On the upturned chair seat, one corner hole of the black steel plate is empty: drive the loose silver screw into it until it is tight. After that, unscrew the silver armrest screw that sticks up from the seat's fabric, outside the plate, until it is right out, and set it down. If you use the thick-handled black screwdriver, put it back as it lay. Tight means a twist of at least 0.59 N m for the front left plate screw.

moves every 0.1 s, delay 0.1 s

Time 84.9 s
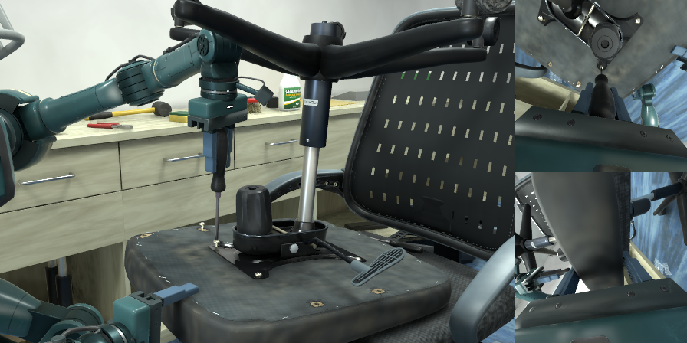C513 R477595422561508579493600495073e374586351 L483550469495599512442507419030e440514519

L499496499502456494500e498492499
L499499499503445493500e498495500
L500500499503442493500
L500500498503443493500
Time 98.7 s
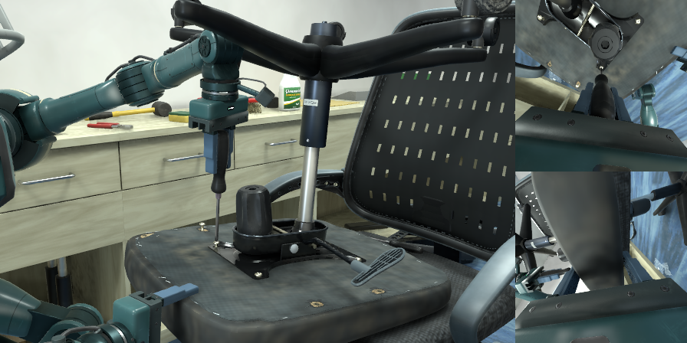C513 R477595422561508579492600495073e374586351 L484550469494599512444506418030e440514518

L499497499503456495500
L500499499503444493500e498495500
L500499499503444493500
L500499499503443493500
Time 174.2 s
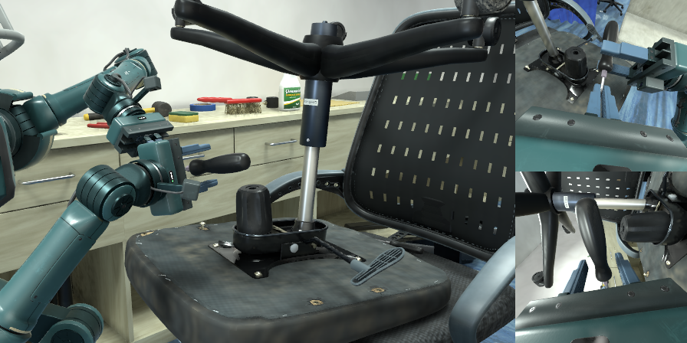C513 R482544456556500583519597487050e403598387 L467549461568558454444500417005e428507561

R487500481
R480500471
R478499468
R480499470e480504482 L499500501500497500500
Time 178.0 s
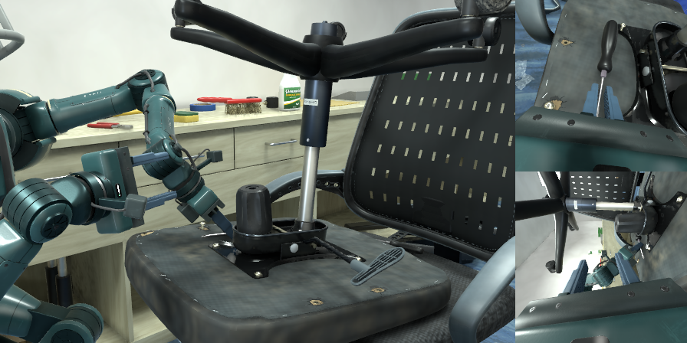C513 R467544436556500583519597487050e388600374 L489589491558577526541499409017e439520544

hold
hold
L500495500
L501490500501501500504
L500485500504505501500
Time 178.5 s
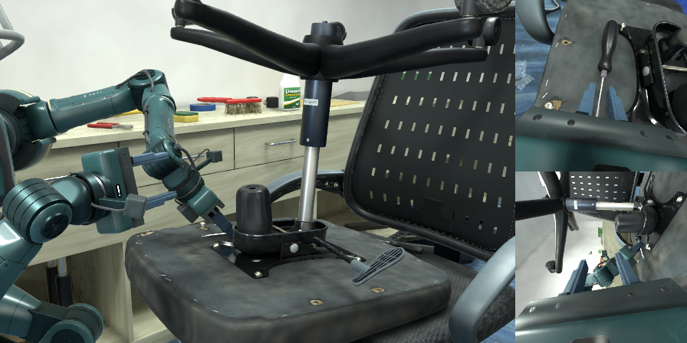C513 R467544436556500583519597487050e388600374 L489589491558577526541499409022e439519544

L498483500507510504500
L494480503508515510500
L490481506507519516500
L486489510505521521500
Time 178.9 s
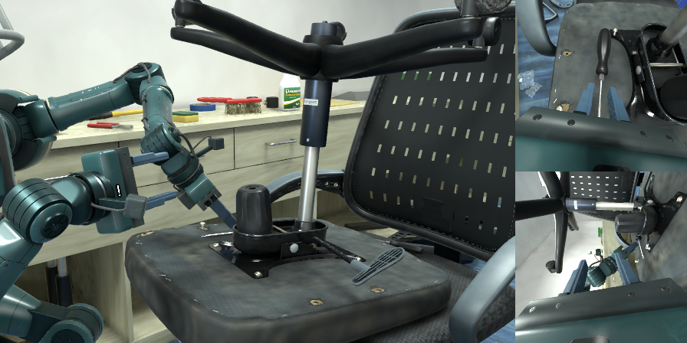C513 R467544436556500583519597488050e388600374 L488582491556579524529509405026e437515546

L485498512503523524500
L485503513501524525500
L485505513499524524500
L484505513497525524500
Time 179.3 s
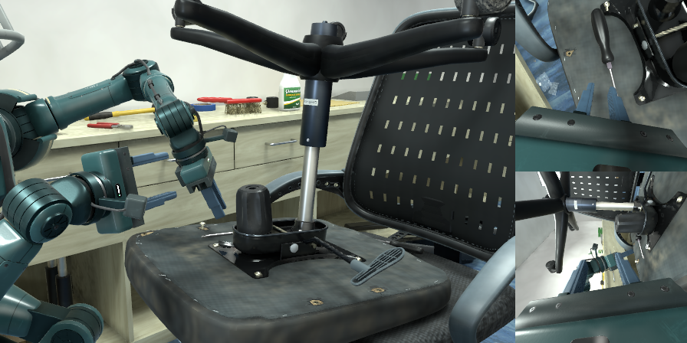C513 R467544436556500583519597488050e388600374 L482579496535593514492517402026e434514556

L484505513496525522500
L486503512495526519500e496510513
L488503510494525517500e497509510
L490502508495520513500
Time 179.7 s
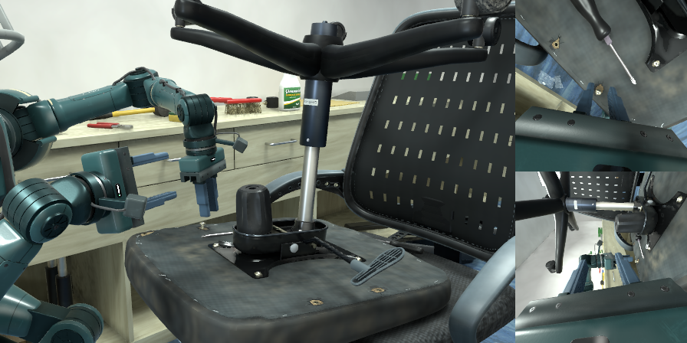C513 R467544436556500583519597487050e388600374 L475581501503600500450501414026e431520564

L493502505496514508500
L497501503498508504500
hold
hold
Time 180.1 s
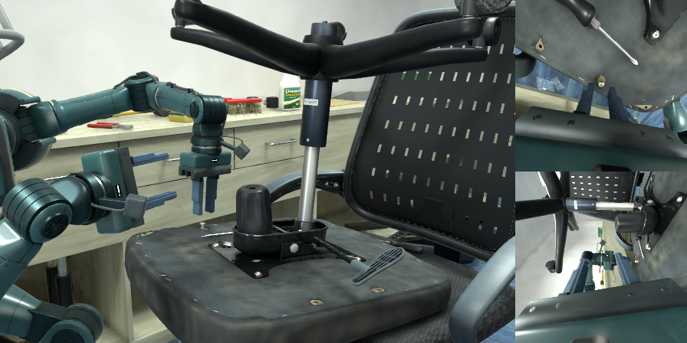C513 R467544436556500583519597487050e388600374 L473582503492600495436491424026e431522565

hold
hold
L499506499500501500500
L498513499
L498517499499501500500
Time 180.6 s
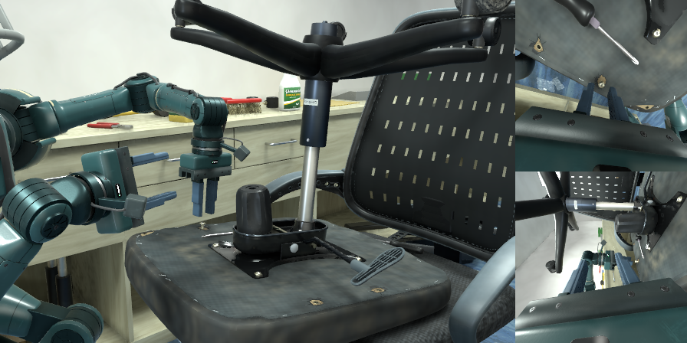C513 R467544436556500583519597487050e388600374 L472583503492600495435491424026e431523565

L499515500499501500500
L499509500
hold
hold
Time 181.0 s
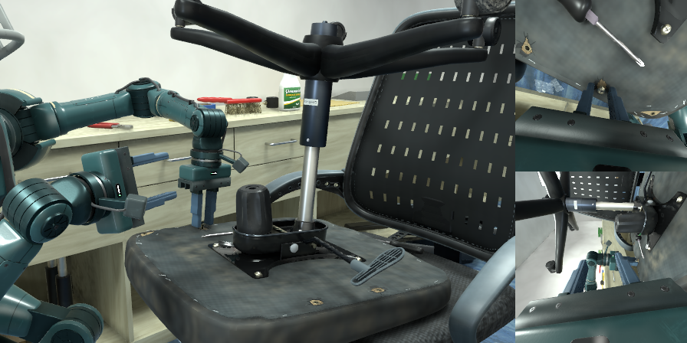C513 R467544436556500583519597487050e388600374 L472588503492600495434491425026e432526566

L500500500500500500474
hold
hold
hold
hold
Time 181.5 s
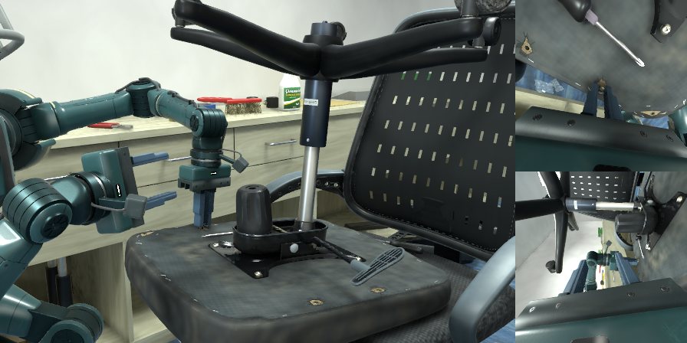C513 R467544436556500583519597487050e388600374 L472588503492600495434490425011e432526566

hold
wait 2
L501500500502478501500e500495498
L501500500503457502500
L501500500504447502500e499493499
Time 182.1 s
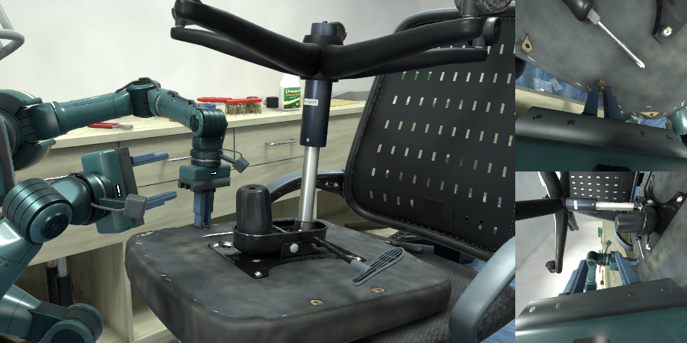C513 R467544436556500583519597487050e388600374 L472588503492600495443491418011e432525565

L501500500505446503500
L501500500505446503500e500492497
L501500500504446502500
L501500500504446502500e499492498
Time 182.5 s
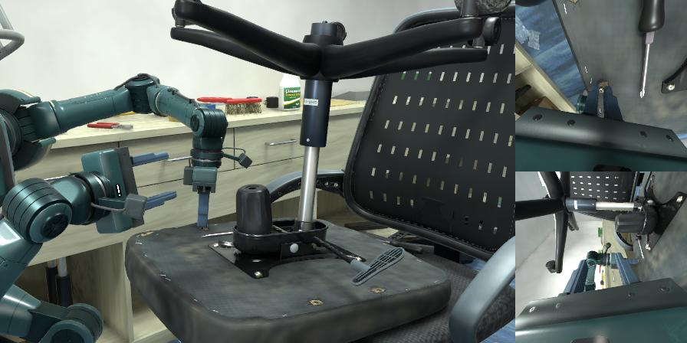C513 R467544436556500583519597487050e388600374 L472588503491599495516496401011e431522565

L501500501505446503500
L501500501505446503500e499491497
L500500501504446503500
L500500501504446502500e499491497
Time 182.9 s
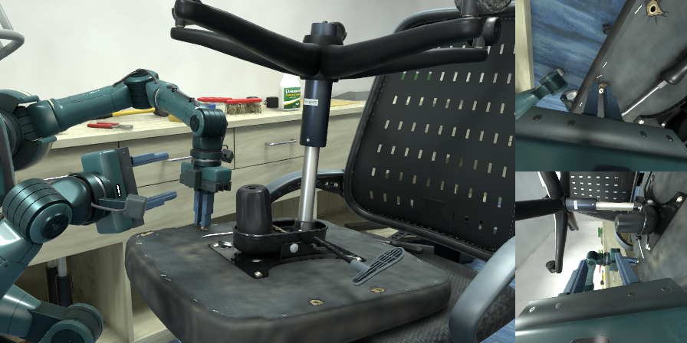C513 R467544436556500583519597488050e388600374 L472588503491599495580504441011e431519564

L500500501505447503500
L500500501505447503500e499490495
L500500501504446503500
L500499501505446503500e499491496
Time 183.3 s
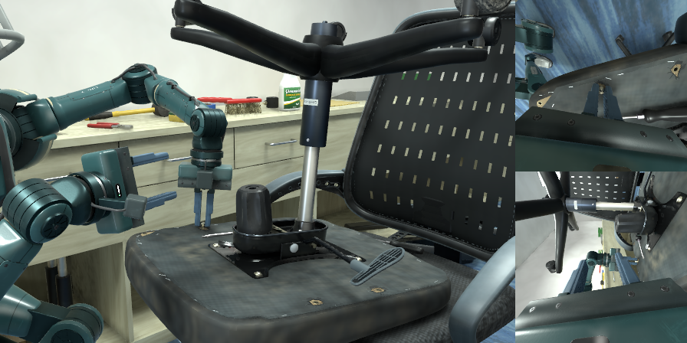C513 R467544436556500583519597488050e388600374 L472588503492600495599509514011e431516563

L500499501505446503500e499489495
L500499500505446503500
L500499500504446503500e499496499
L500499500504446503500
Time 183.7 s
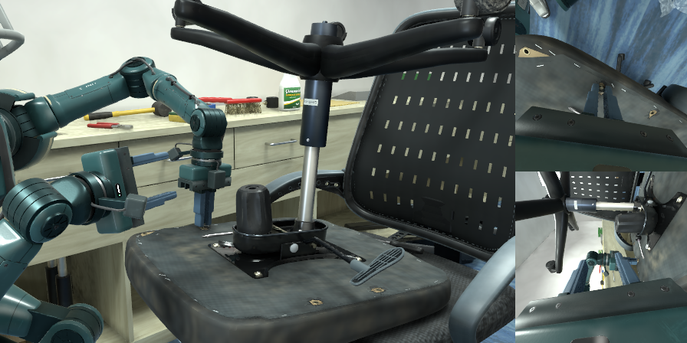C513 R467544436556500583519597487050e388600374 L472588503492600495552509585011e430512561

L500499500504447503500e499500501
L500499500505446503500
R500500500 L500499500504445503500
L500499500504446502500e500502502
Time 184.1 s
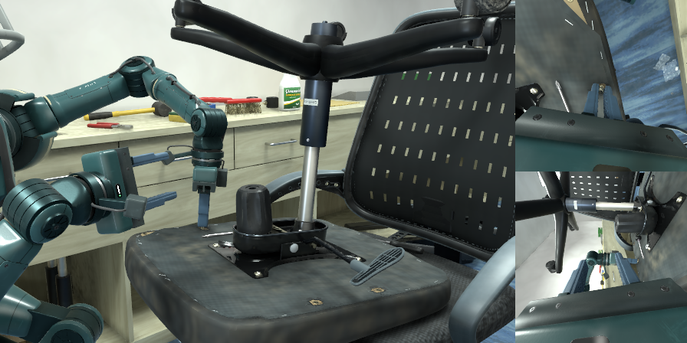C513 R467544436556500583519597488050e388600374 L472588503491599495477503597011e430511560

L500499500504446502500
L500499500504446503500e500501501
L500499500504446503500e500501501
L500499500504446503500
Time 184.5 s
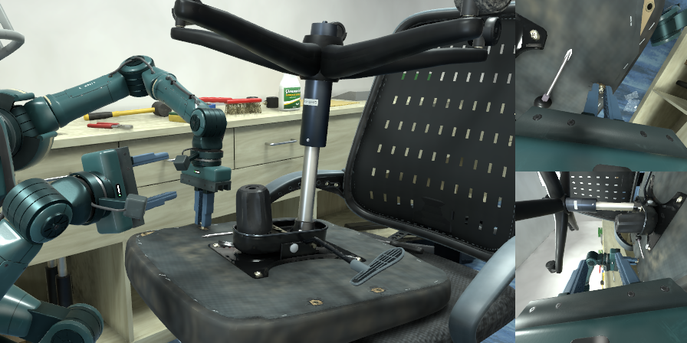C513 R467544436556500583519597487050e388600374 L472588503492600495421497562011e430512561

L500499500504447503500
L500499500505446503500e498488493
L500499500504449502510
L500499500503468501500
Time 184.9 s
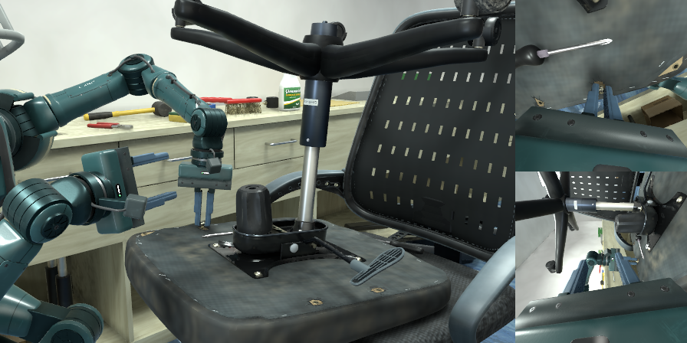C513 R467544436556500583519597488050e388600374 L472588503491599495403490479011e429508559

L500500500501487501500
hold
hold
hold
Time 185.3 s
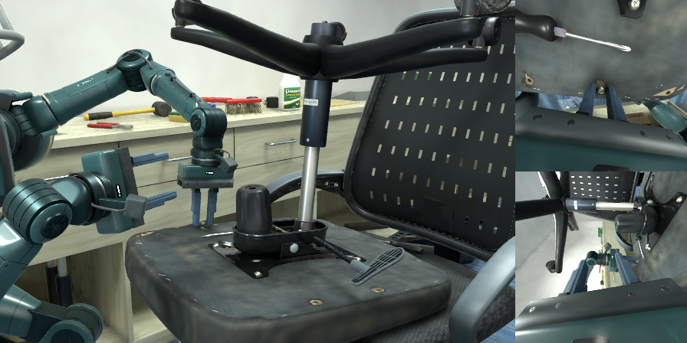C513 R467544436556500583519597487050e388600374 L472588503491599495409490460021e429508559

L500500500498522498500
L500500500497543497500e501507505
L500500500496552497500
L500500500496554498500
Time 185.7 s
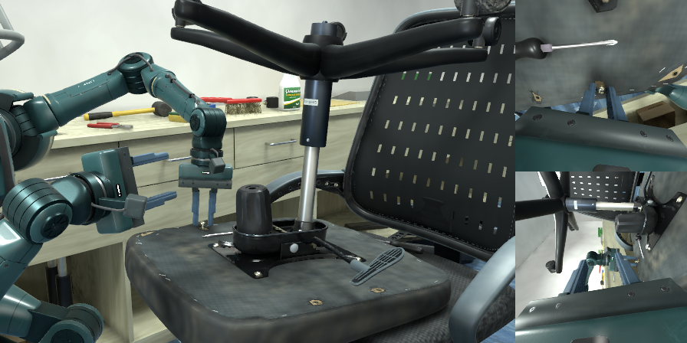C513 R467544436556500583519597487050e388600374 L472588503492600495401493508021e430511560

L500500500496554498500e501510505
L500500500496553497500
L499500500496554497500e501508504
L500501500495554497500
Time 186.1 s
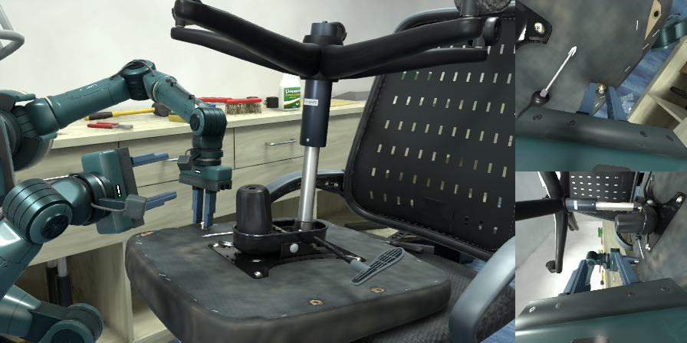C513 R467544436556500583519597488050e388600374 L472588503492600495427498569021e430514562

L500500500495554497500e501507503
L500501500496554497500
L500500499496554497500
L500501500496554498500e501507502
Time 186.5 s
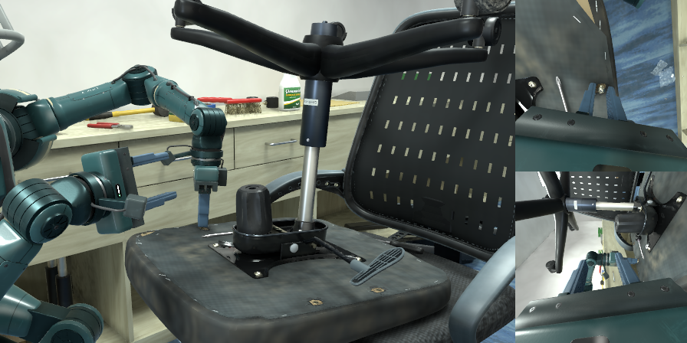C513 R467544436556500583519597488050e388600374 L472588503492600495497505600021e431517564

L500500501496554497500
L500499500496554497500
L500500500496554497500
L500500500496553497500e501506501
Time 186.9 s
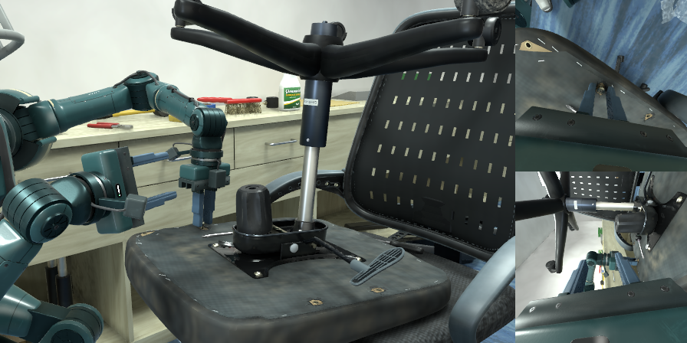C513 R467544436556500583519597487050e388600374 L472588503492600495575510566021e431522565

L500500500496553497500
L500500500496554497500
L500501500496554498500e501504500
L500500500496553498500
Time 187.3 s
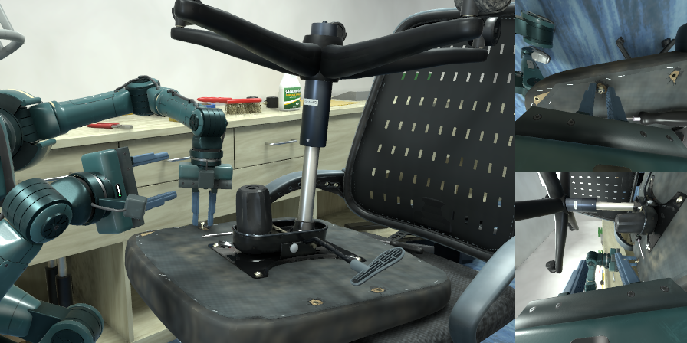C513 R467544436556500583519597487050e388600374 L472588503492600495600508504021e431524565

L500500500495554497500
L500500500495553497500e500506502
L500500500496553497500
L500500500496554497500
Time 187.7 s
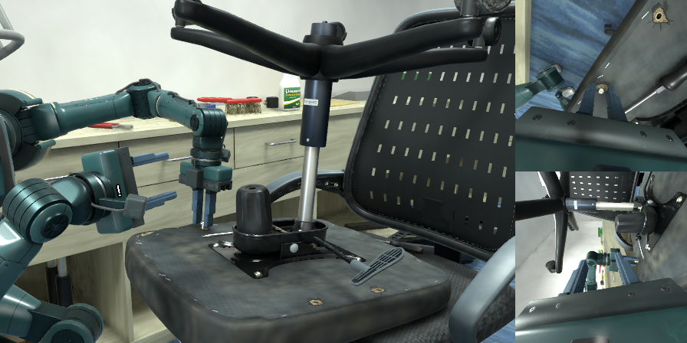C513 R467544436556500583519597487050e388600374 L472588503492600494574502433021e432526566

L500500500496554497500e500504501
L500500500495553497500
L500500499495554497500
L500501500496553497500e500504501
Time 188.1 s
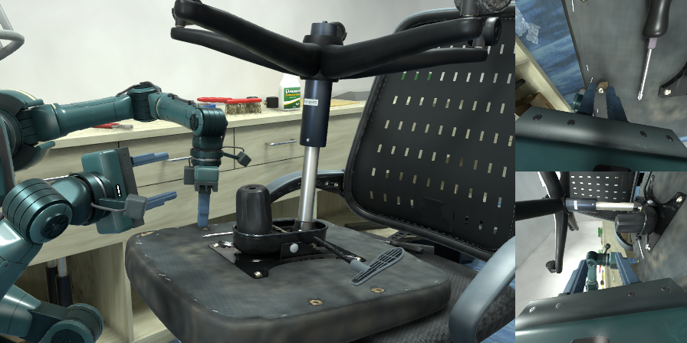C513 R467544436556500583519597488050e388600374 L472588503492600494506495400021e432528566

L500500500496554497500
L500500500496550497479
L500500500497532499500
hold
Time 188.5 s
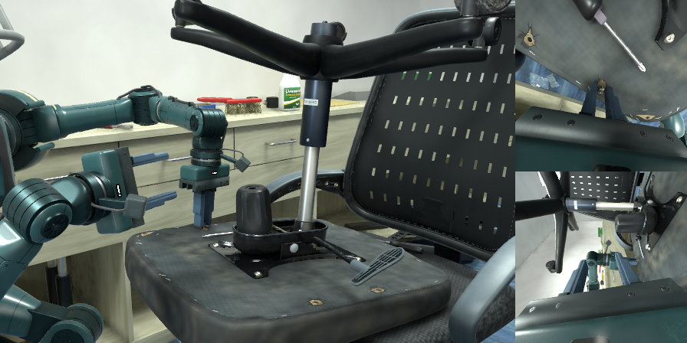C513 R467544436556500583519597487050e388600374 L472588503492600495435490424011e432531567

L500499500500502500500
hold
hold
hold
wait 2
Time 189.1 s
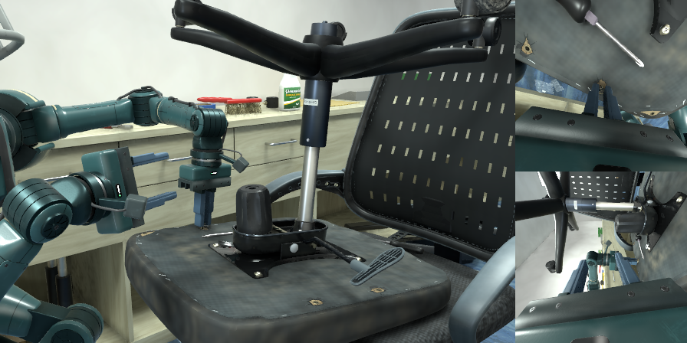C513 R467544436556500583519597487050e388600374 L472588503492600495434491425010e432531566

hold
L500498500502478501500e499493500
L500498500504457502500
L500498500504447503500
L500498500504446503500e499494500
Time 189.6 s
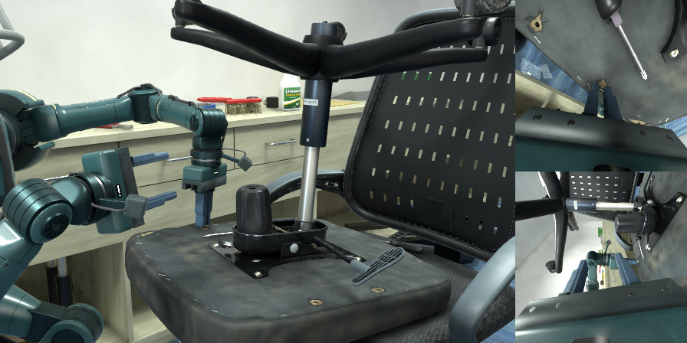C513 R467544436556500583519597487050e388600374 L472588503492600495468493406010e432530566

L500498500504446503500
L500498500505447503500
L500498500504446503500e499494500
L500498500504446502500
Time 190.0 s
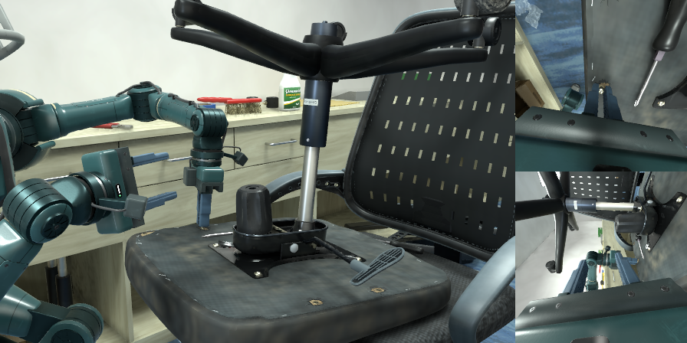C513 R467544436556500583519597487050e388600374 L472588503491600495543499410010e432528566

L500498500504446503500
L500498500505446503500e499493499
L500498500505446503500
L500498500504446503500e499492499
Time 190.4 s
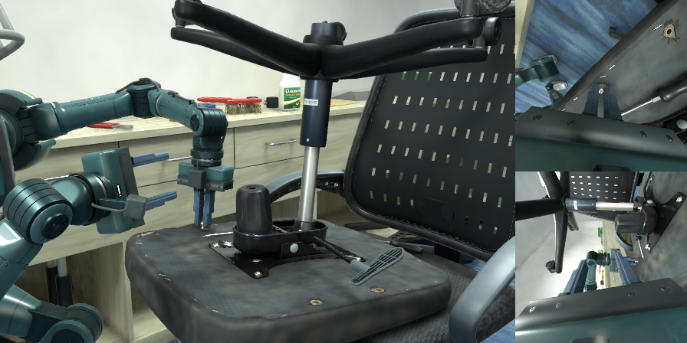C513 R467544436556500583519597488050e388600374 L472588503492600495597507476010e432525565

L500498500504447503500
L500498500505447502500
L500498500505447502500e499492498
L500498500504446503500
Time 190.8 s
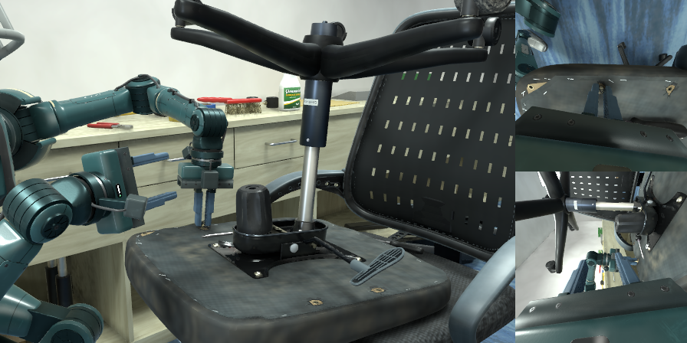C513 R468544436556500583519597487050e388600374 L472588503492600495586509550010e431522565

L500498500504445503500e498491499
L500498500504446502500
L500498500505447502500e498490498
L500498500504446503500
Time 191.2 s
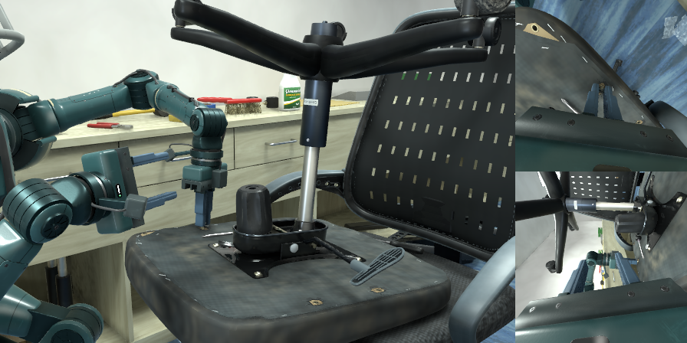C513 R467544436556500583519597487050e388600374 L472588503492600495525507597010e431519564

L500498500504446503500
L500498500504446503500e499490496
L500498500505446503500
L500498500505447503500
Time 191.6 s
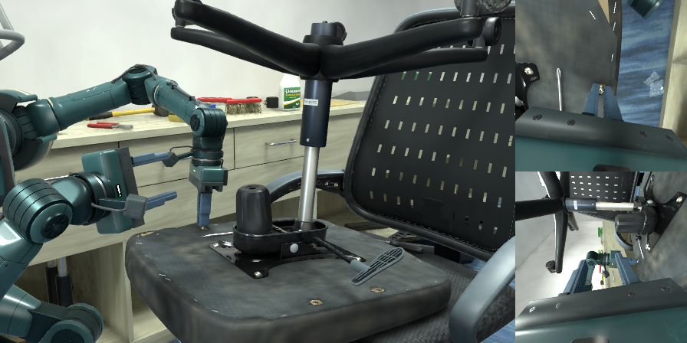C513 R467544436556500583519597487050e388600374 L472588503492600495449500586010e431516563

L500498500504447502500e498490497
L500498500504446502500
L500498500504447503500e498488495
L500498500504446503500
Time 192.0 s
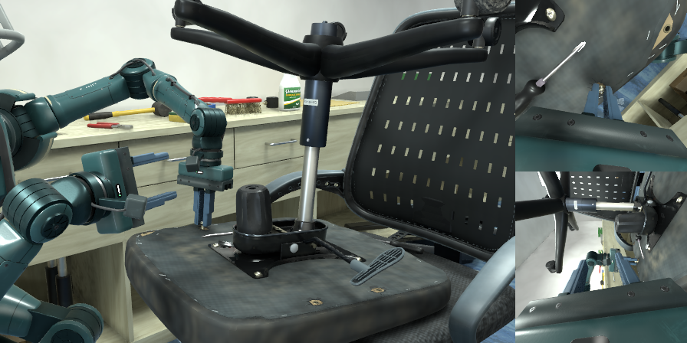C513 R467544436556500583519597487050e388600374 L472588503492600495407494536010e430513562

L500498500505446503500
L500498500504449502511e498488493
L500498500503468501500
L500499500501487500500
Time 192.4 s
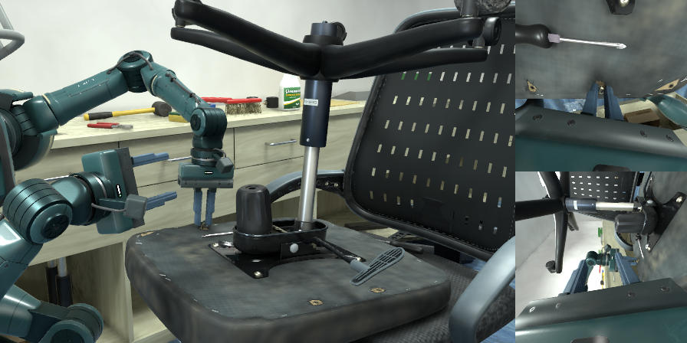C513 R467544436556500583519597487050e388600374 L472588503492600495407491464017e430509559

L500501501
hold
hold
hold
hold
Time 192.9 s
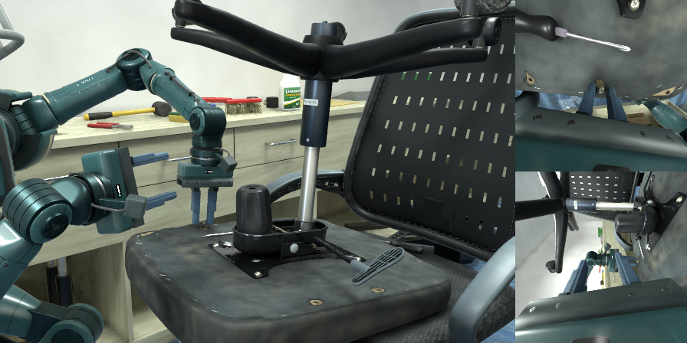C513 R467544436556500583519597487050e388600374 L472588503492600495409491460021e429507559

hold
L500501500
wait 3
L500500500498522499500
L500500500497543498500
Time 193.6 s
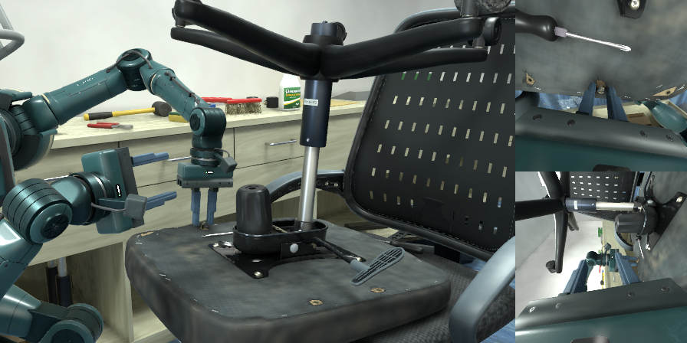C513 R467544436556500583519597487050e388600374 L472588503492600495408491462021e429508559

L500500500496553498500e502511505
L500500500496554497500
L500500500495554497500
L500501500496554497500e501509505
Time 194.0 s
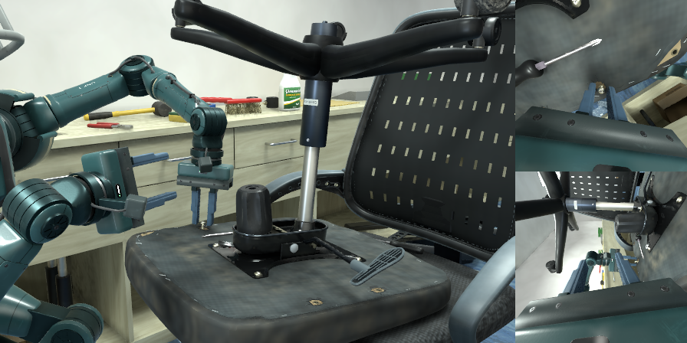C513 R467544436556500583519597488050e388600374 L472588503492600495404494527021e430512561

L500500500496554497500
L500500500496554497500
L500501500496553498500e501508503
L500500499496554498500
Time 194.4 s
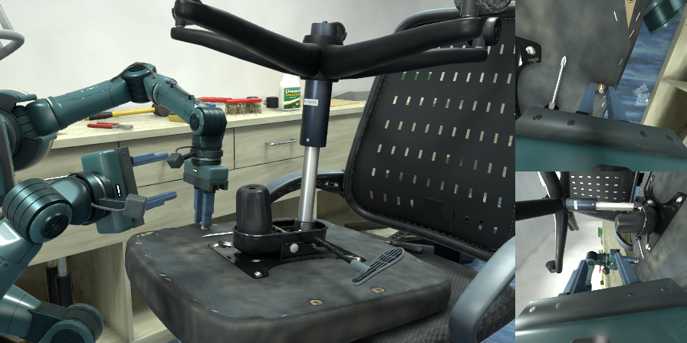C513 R467544436556500583519597487050e388600374 L472588503492600495459502591021e431517563

L500500500496554497500
L500500501495553497500e500506503
L500500500496554497500
L500499500496554497500
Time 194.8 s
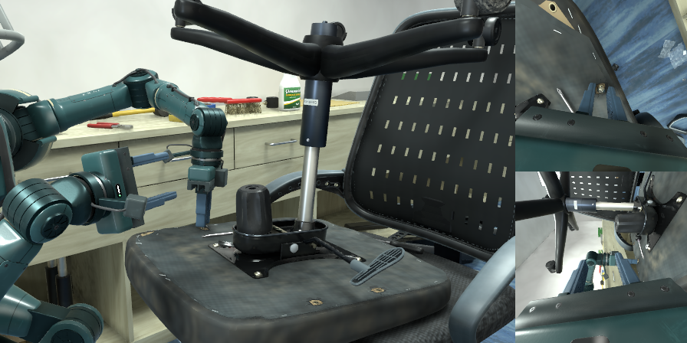C513 R467544436556500583519597487050e388600374 L472588503492600494525508596021e431520564

L500500500496553497500e501507502
L500501500496553497500
L500500500496554497500
L499500500496554498500e501506501
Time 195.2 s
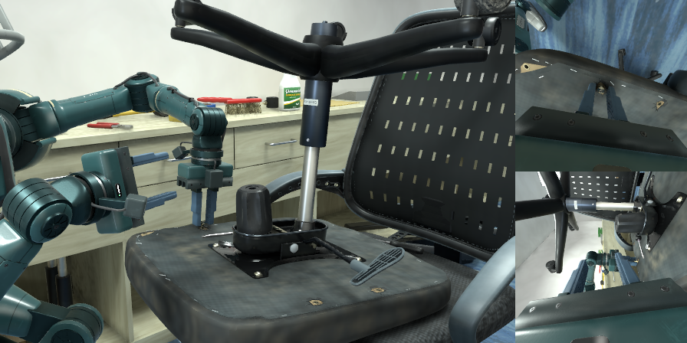C513 R467544436556500583519597487050e388600374 L472588503492600495590509542021e431524565

L500500500496554497500
L500500500496554497500e501504500
L500501500495554498500
L500500499495553497500
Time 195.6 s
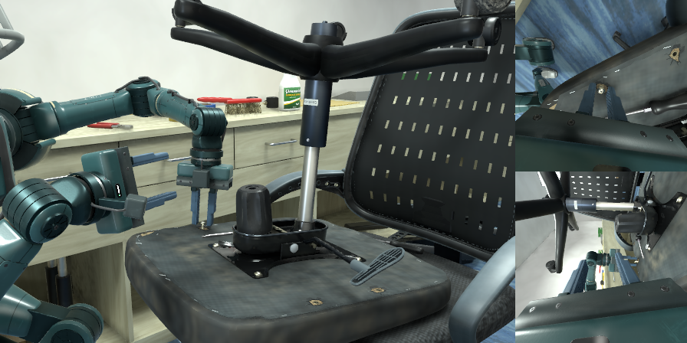C513 R467544436556500583519597487050e388600374 L472588503492600495596507475021e431525566

L500500500496553497500e500504501
L500500500496554497500
L500500500496554497500
L500500501495553497500e501504500
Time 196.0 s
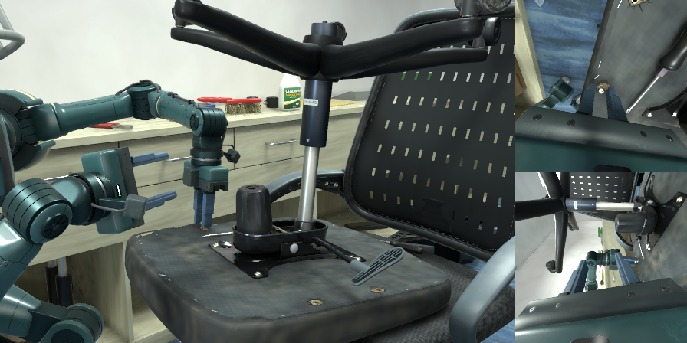C513 R467544436556500583519597488050e388600374 L472588503492600495543499410021e432528566

L500500500495554497500
L500500500496553497500
L500501500496554497500e500504501
L500500500496550497479
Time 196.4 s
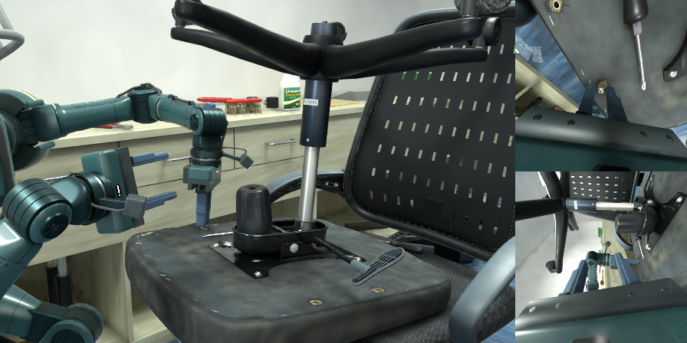C513 R467544436556500583519597487050e388600374 L472588503492600495468492406021e432530566

L500499500497533498500
L500500500
hold
hold
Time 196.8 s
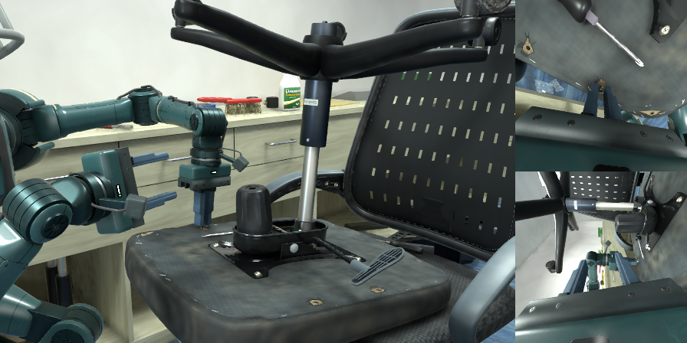C513 R467544436556500583519597487050e388600374 L472588503492600495434491425011e432531567

hold
L500500500502479501500
L500500500504457503500e499494500
L500500500504447503500
L500500500504446503500
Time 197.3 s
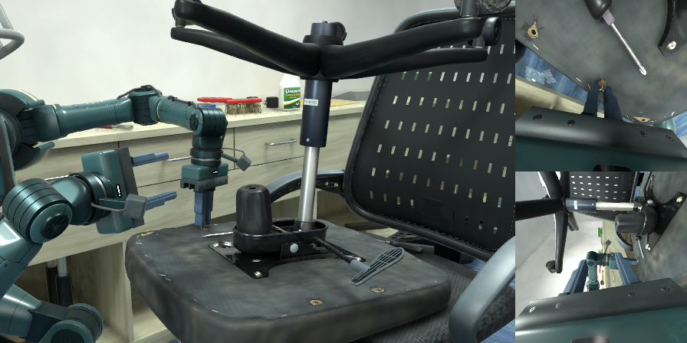C513 R467544436556500583519597487050e388600374 L472588503492600495459492409011e432530566

L500500500504446503500e500496499
L500500500505447503500
L500500500505447503500e500493498
L500500500504446503500
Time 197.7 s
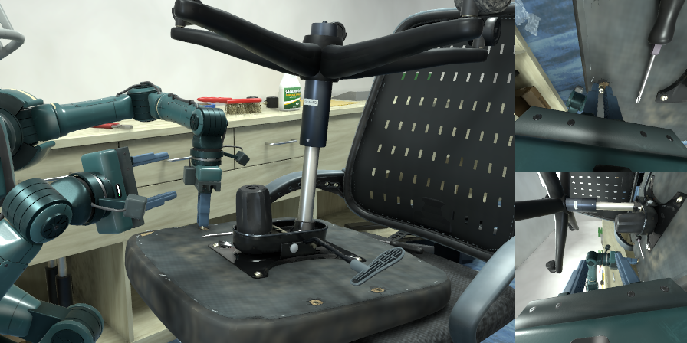C513 R467544436556500583519597488050e388600374 L472588503492600495534498406011e432528566

L500500500504446503500
L500500500504446503500e499493499
L500500500505447503500
L500500500505447503500
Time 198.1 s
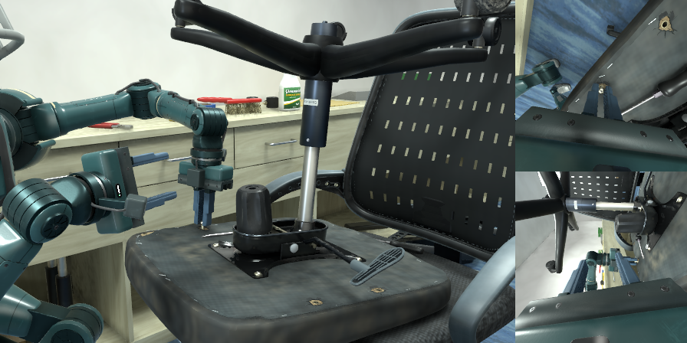C513 R467544436556500583519597488050e388600374 L472588503492599494591505458011e432526566

L500500500504446503500e499493499
L500500500504445502500
L500500500505447503500
L500500500504447503500e500493497
